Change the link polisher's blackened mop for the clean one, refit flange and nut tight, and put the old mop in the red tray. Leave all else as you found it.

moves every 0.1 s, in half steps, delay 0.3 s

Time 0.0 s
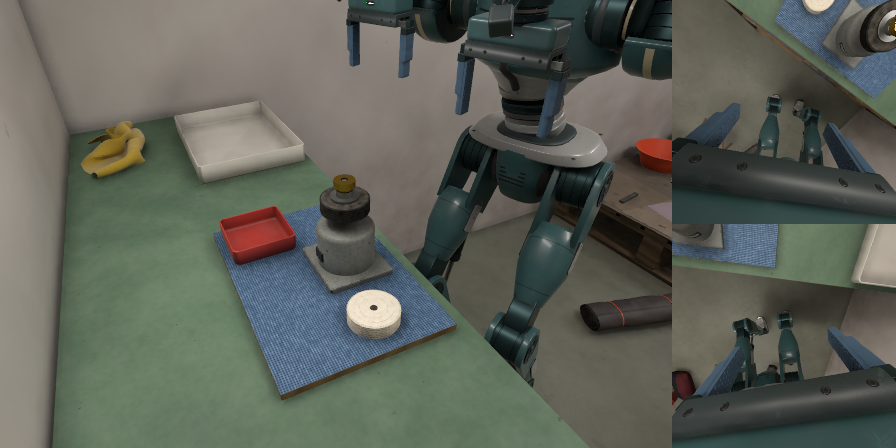C535 R518564467500600499430500572110e479519531 L554563399500600500430500571110e621519368

hold
B501502498
B503506494
B507511488
B510517482
B513522476
B516527472
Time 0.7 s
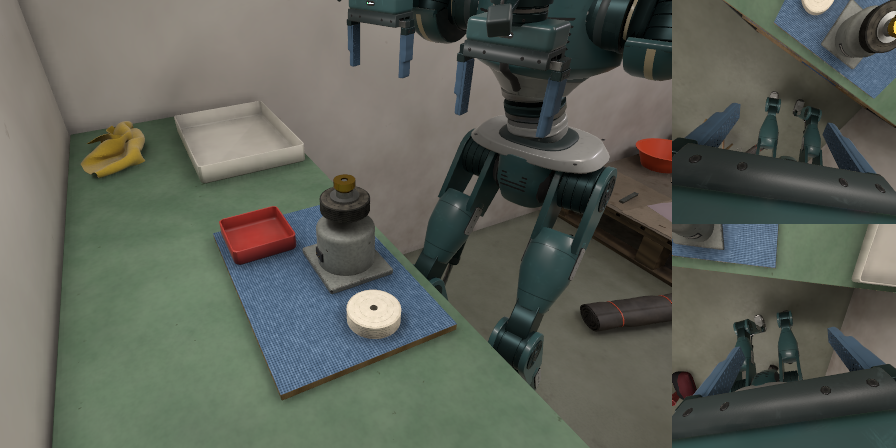C535 R518564467500600499431501572110e480519531 L553563398500600500431500572110e620519366

B518530468
B520533465
B521534463
B522535462
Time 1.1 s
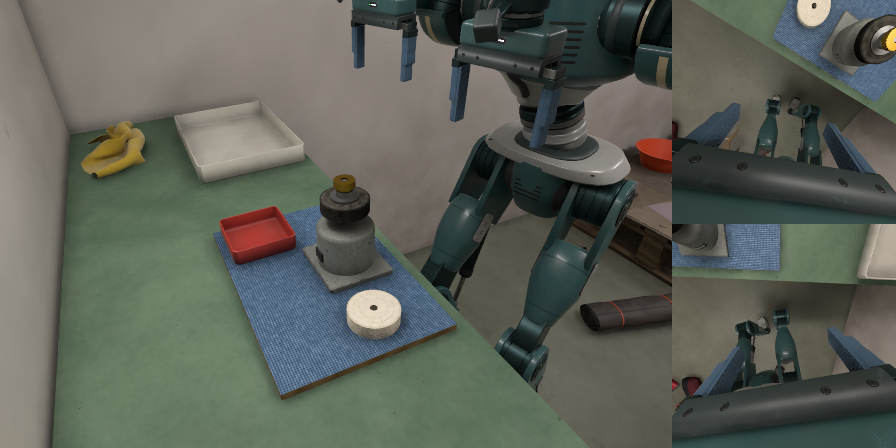C535 R519564462500600499437501577110e485519529 L549563391500600500437500577110e614519355

B521535462
B521534464
B519531466
B518529469
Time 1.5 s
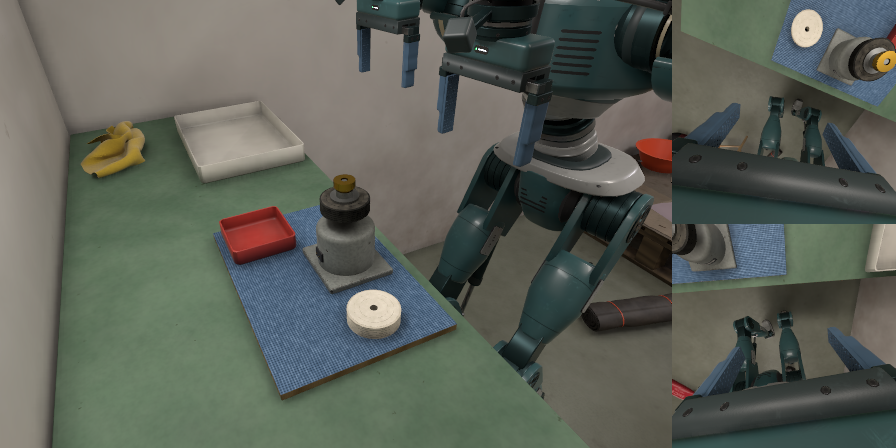C535 R520564454500600499446501584110e494519525 L542563380500600500446500584110e603519338

B515525473
B512521477
B509515483
B506510490
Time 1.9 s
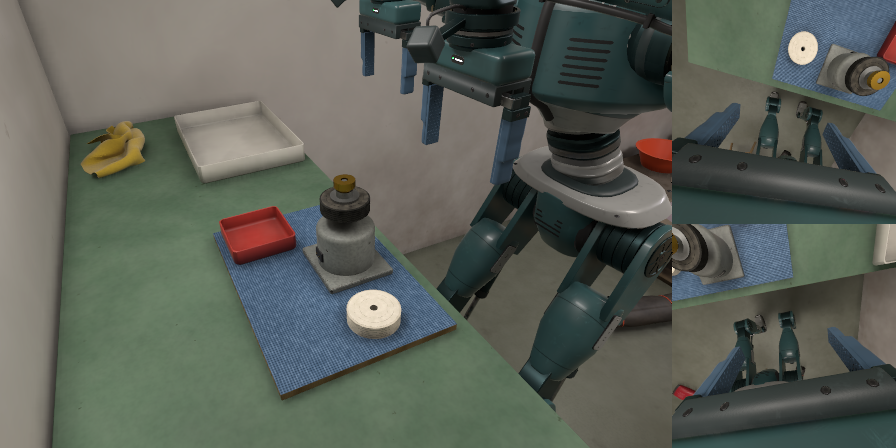C535 R519564447500600499454501589110e501519520 L534563371500600500454500589110e590519323

B503504495
hold
hold
hold
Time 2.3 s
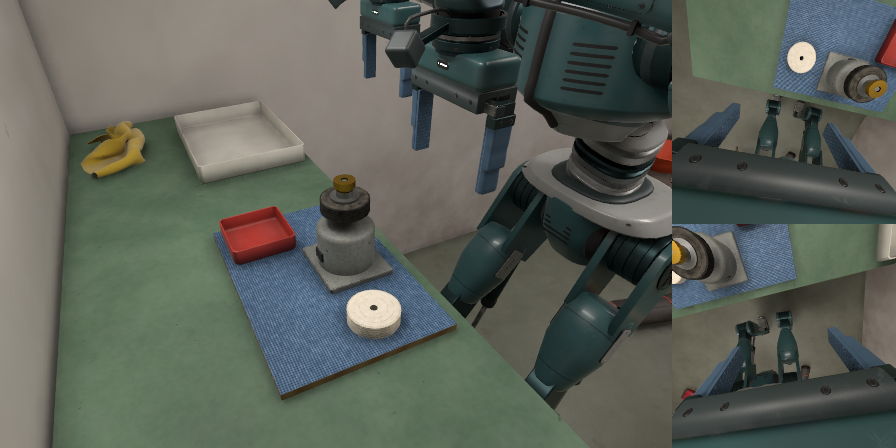C535 R519564444500600499459500591110e505519517 L530563367500600500458500591110e583519315

hold
R483502504500510500500 L486504514500510500460
R466502511500520500500 L469506531500522500460
R451504516500526500500 L456508543500530500460
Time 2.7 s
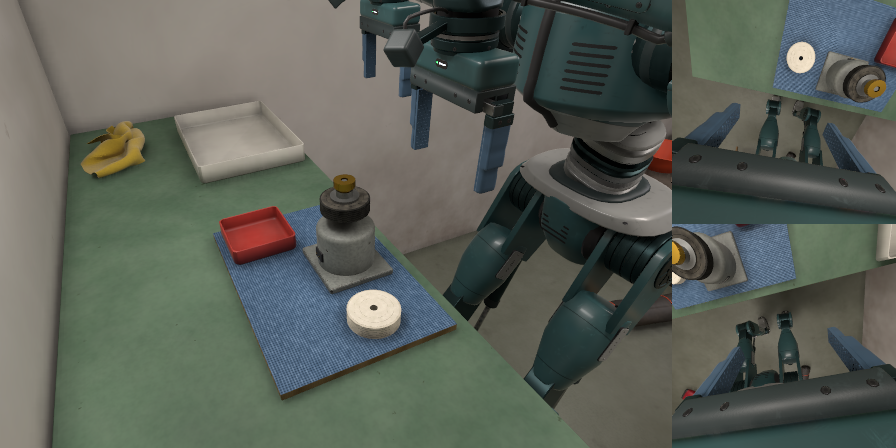C535 R519564444500600499459500591110e505519518 L530563368500600500458500591110e583519315

R447504516500530500500 L451510546500534500461
R445504516500534500500 L448510549500536500500
R445504516500534500500 L449510551500536500500
R444504518500532500500 L449510551502536501500
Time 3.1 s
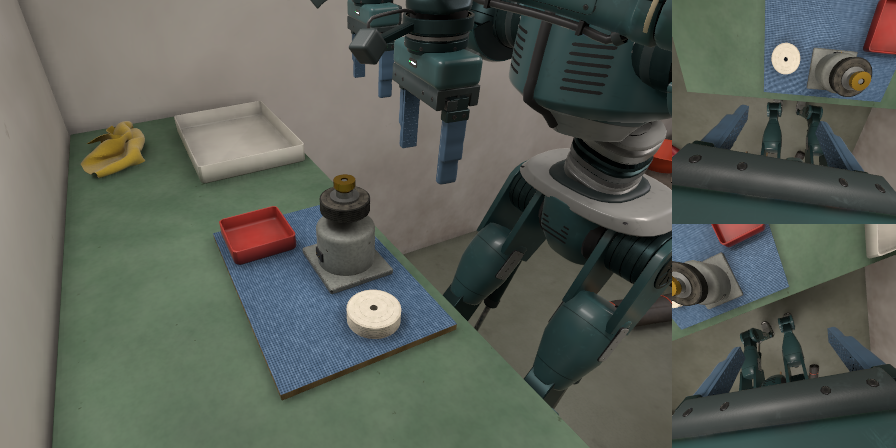C535 R510564447500600499476501597110e506522521 L522565376500600500478500598081e573519322

R444504518500532500500 L450510549502536501500
R445504516500532500500 L450512549502536501500
R445504516500532500500 L450510548500534500500
R444504518502532501500e503496503 L457508540499528502500
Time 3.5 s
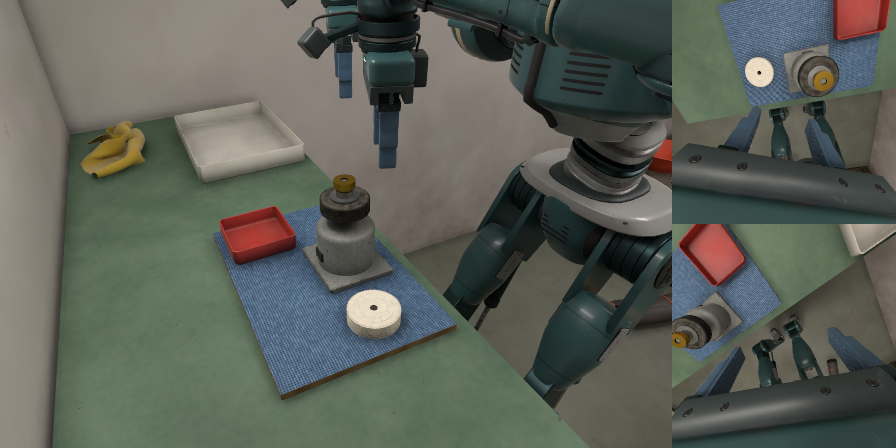C535 R499565451500600499498501600110e507523524 L512567385500600500502500600060e564521330

R447504516502532501500 L469506531499522502500
R455502511500526500500 L484504515
R467502509500520500500 L494502504500504500500
R481502506
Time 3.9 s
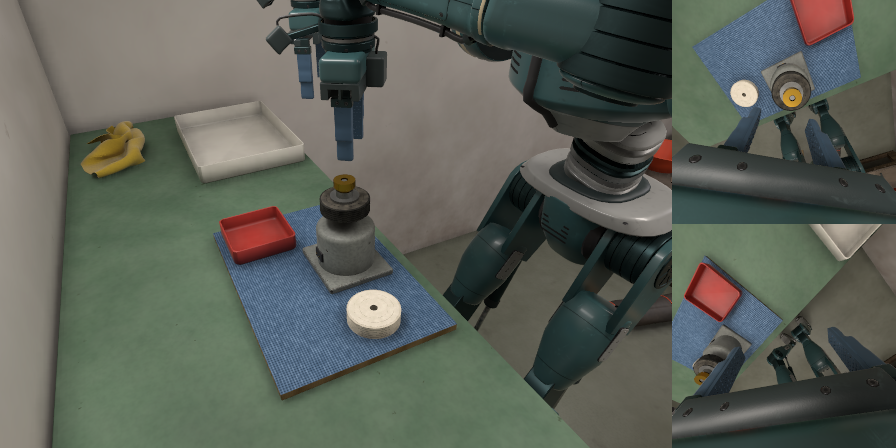C535 R487566454500600500522500598110e508524525 L502569395500600500525500597060e555522341

hold
R500500500500500500500
hold
L500502500502500501484
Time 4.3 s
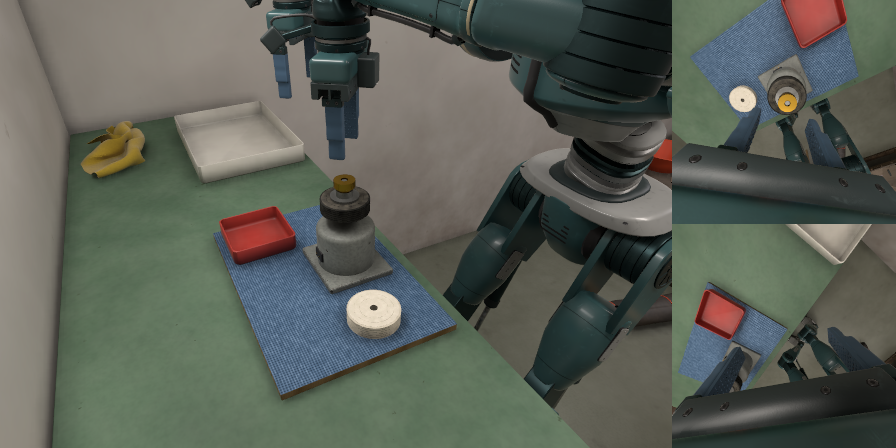C535 R481567456500600500534500594110e507524525 L501569396501600500529500596060e553523344

L499520502
L499542502500500500500
L499558504e496520499
L498564506
L499554504
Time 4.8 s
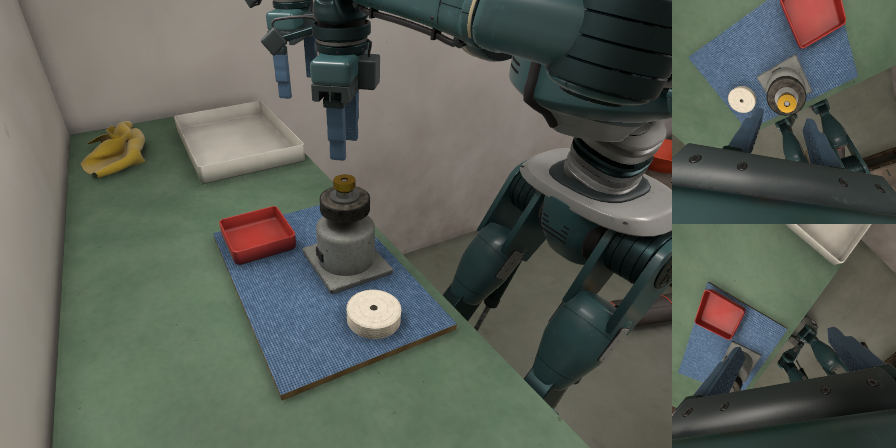C535 R481567456500600500534500594110e507524525 L501572396500600500529500596045e553525343

L501540503
L499520502
hold
hold
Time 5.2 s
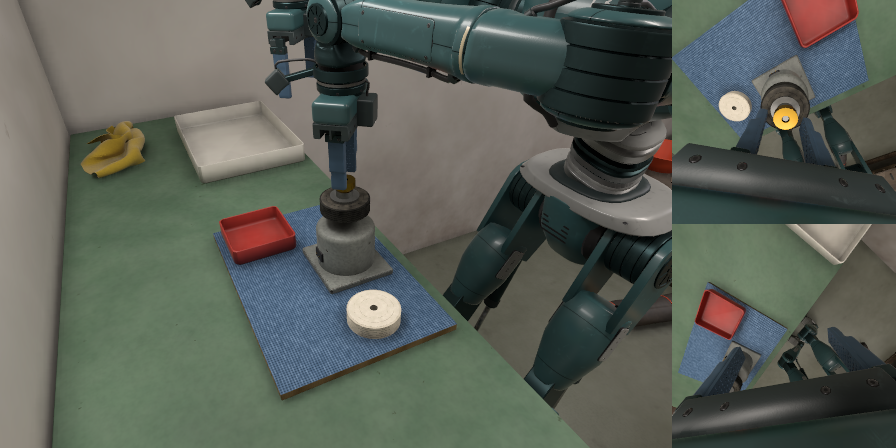C535 R481567456500600500534500594110e507524525 L501583397501600500529500596044e552529343

hold
L500498500500500500460
L500500500500500500460
L500500500500500500460
hold
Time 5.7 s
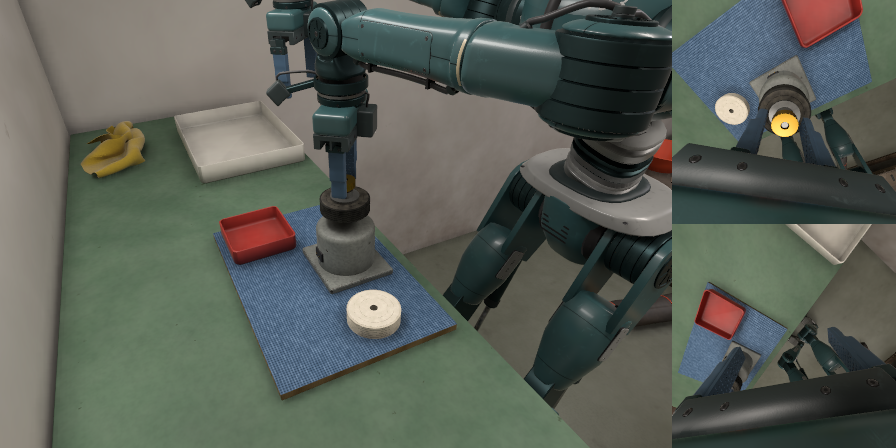C535 R481567456500600500534500594110e507524525 L500586397500600500529500596044e552530343

hold
hold
L501500498500476500500
L501500498498432499500
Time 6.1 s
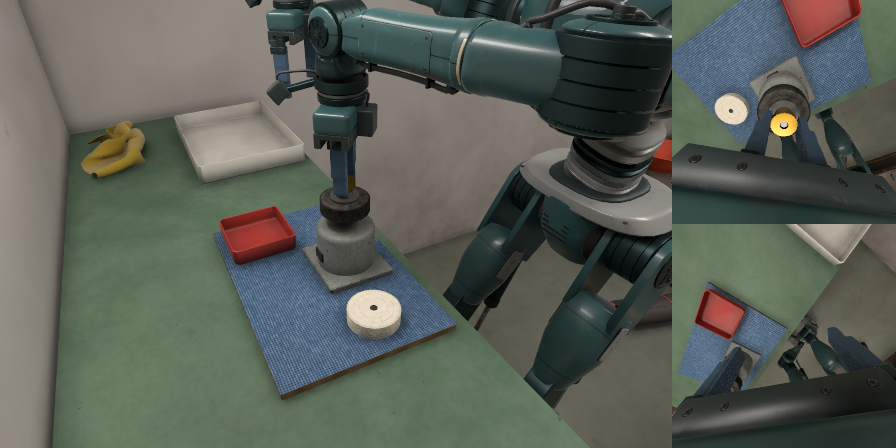C535 R481567456500600500534500594110e507524525 L501586398500600500529499596031e552530343

L501500498498398499500
L501500498498388499500
L501500498498388499500
L500500500498388499500
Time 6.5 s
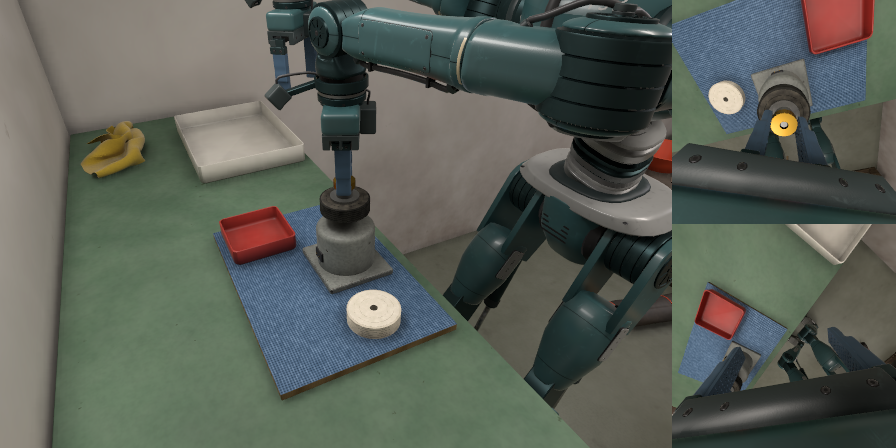C535 R481567456500600500534500594110e507524525 L501586398500600500497500600031e552530343

L500500500498386499500
L500500500498388499500e500484504
L500500500499390497500
L500500500499390497500
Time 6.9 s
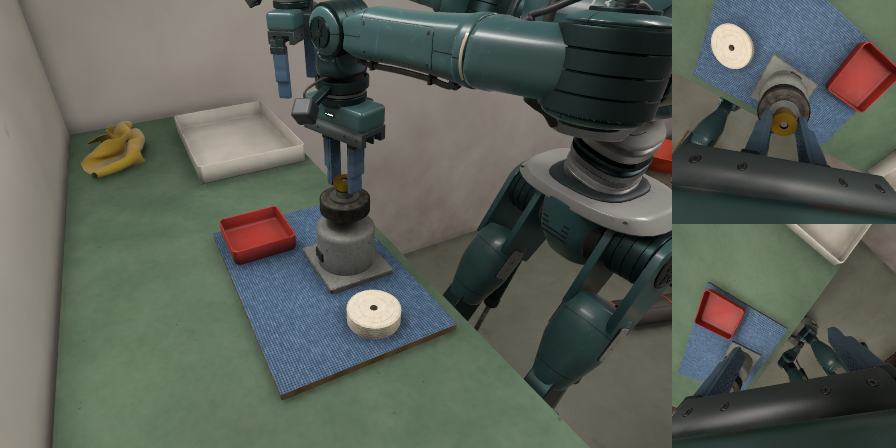C535 R481567456500600500534500594110e507524525 L501586398500600501423499564031e552529343

L500500500501388498500
L500500500500388500500
L500500500499388497500
L500500500499388497500
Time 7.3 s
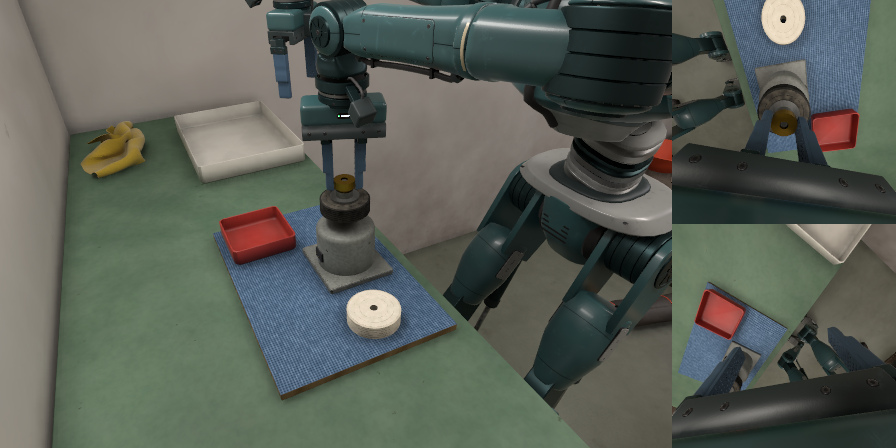C535 R481567456500600500534500594110e507524525 L501586398499600500403500476031e553526344

L500500500500388500500e502480505
L500500500500388500500
L500500500500390500500
L499500502500390500500
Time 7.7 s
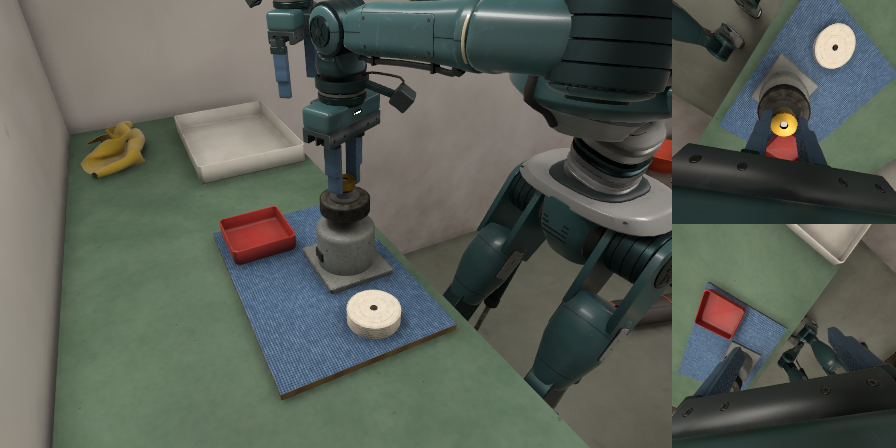C535 R481567456500600500534500594110e507524525 L501586398500600500444500417031e553524344

L499500502501388498500
L499500502501388498500
L499498502500388500500
L499498502500388500500
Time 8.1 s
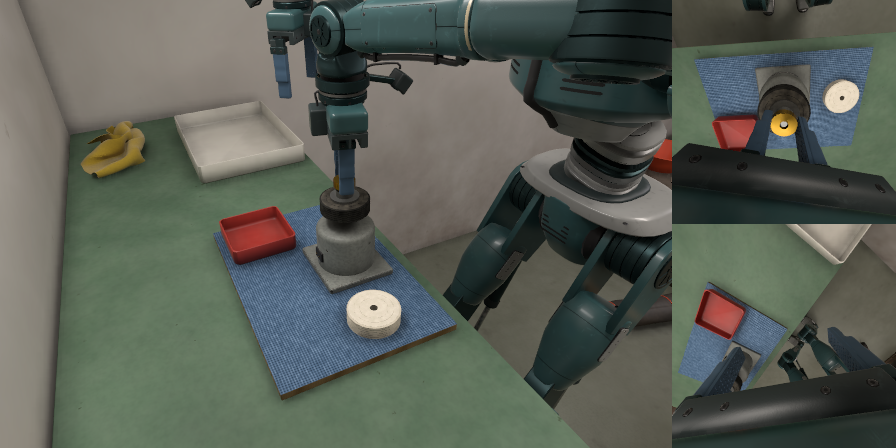C535 R481567456500600500534500594110e507525525 L501586397500600500534500406031e553519345

L499498502500388500500
L499496502500390500500e502476511
L501496503501390498500
L501494503501390498500
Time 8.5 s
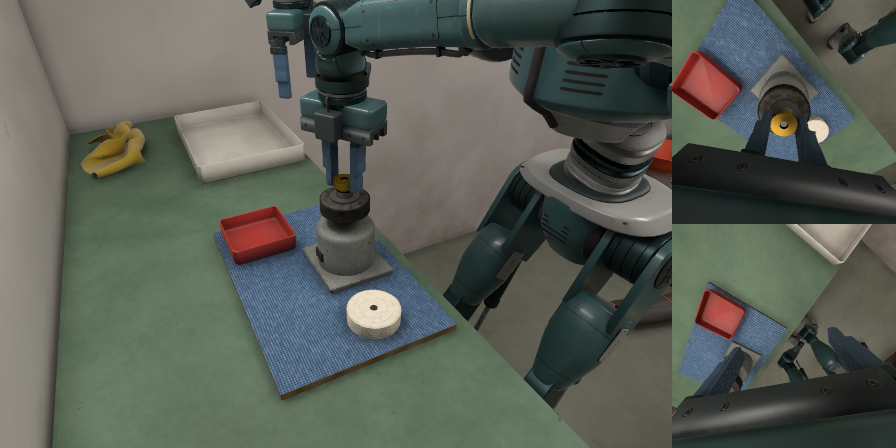C535 R481567456500600500534500594110e507525525 L501586397500600500589500453031e554517346

L501494503501412498500
L500494504501456498500
hold
hold
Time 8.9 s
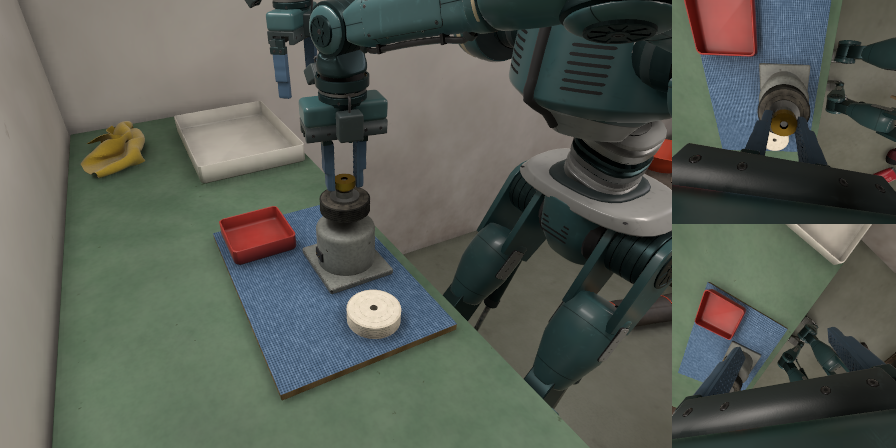C535 R481567456500600500534500594110e507524525 L501586397500600500595500532031e554512348

L501494503500502500510
hold
hold
hold
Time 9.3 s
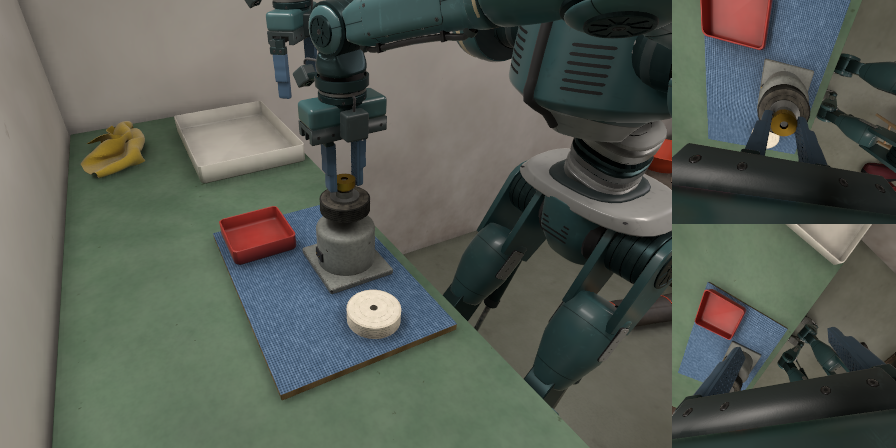C535 R481567456500600500534500594110e507524525 L501586397500600500591500542031e554511349

L498502499500508500500
L498502499500546500500
L500500500500588500500
L501500498500608500500
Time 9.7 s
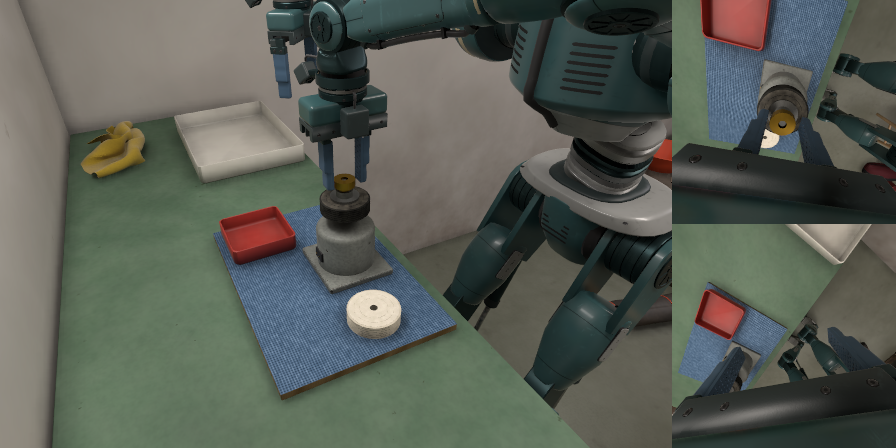C535 R481567456500600500534500594110e507524525 L501585398500600500591500541041e554511349

L501502498500612500500
L500502500500612500500
L500500500500610500500
L501502498500610500500
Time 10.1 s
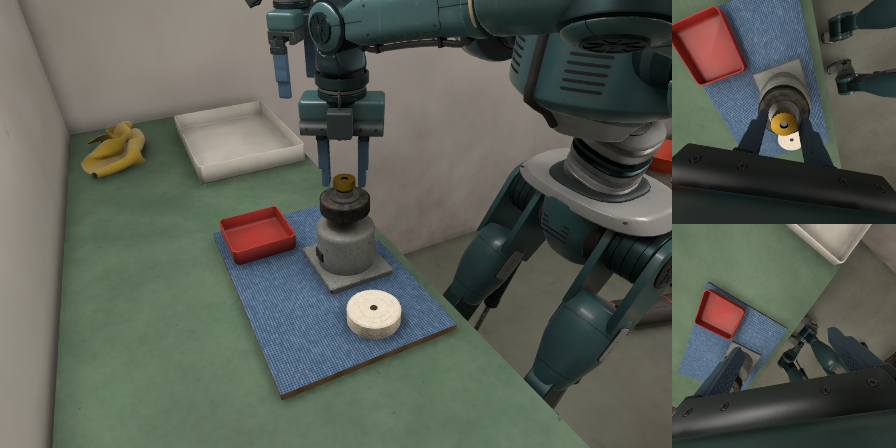C535 R481567456500600500534500594110e507524525 L501585398500600500597500478041e554514347

L500502500502612501500e497512497
L500502500500612500500
L500500500499612502500
L498500499501612503500
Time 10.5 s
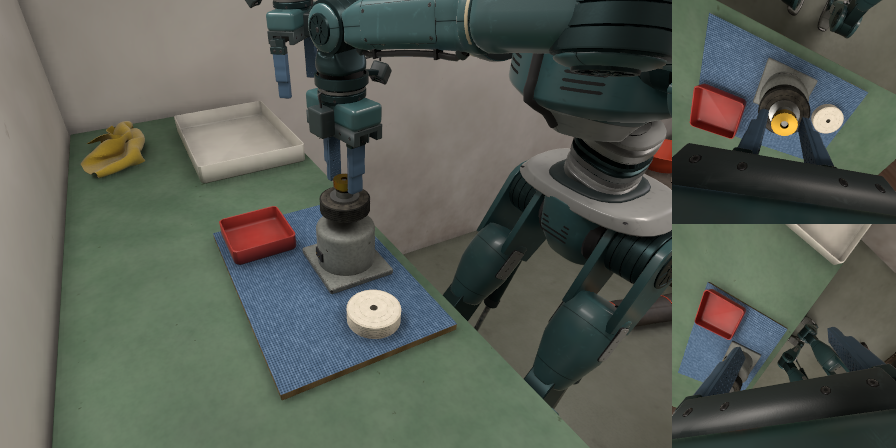C535 R481567456500600500534500594110e507524525 L501585398500600500540500408041e553519346

L501500498502612501500
L501502498500612500500
L500502500500612500500
L500502500500610500500
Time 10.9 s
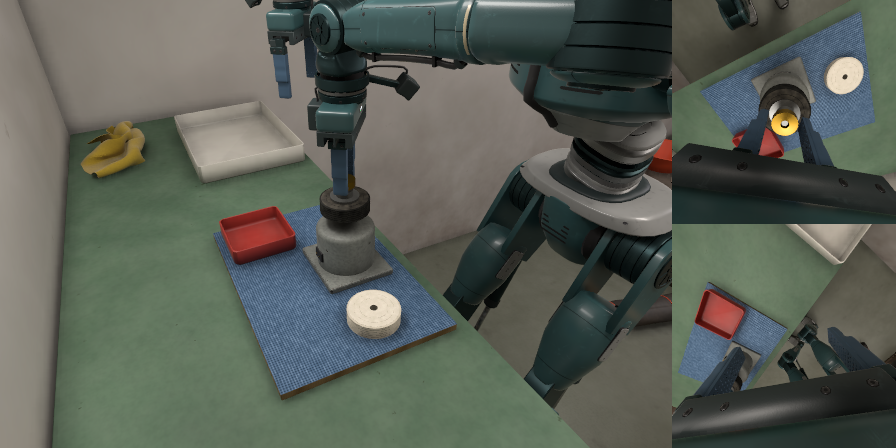C535 R481567456500600500534500594110e507524525 L500585398500600500468500405041e553522345

L500500500500612500500
L500500500500612500500
L500500500502610501500
L500500500502612501500e501502498
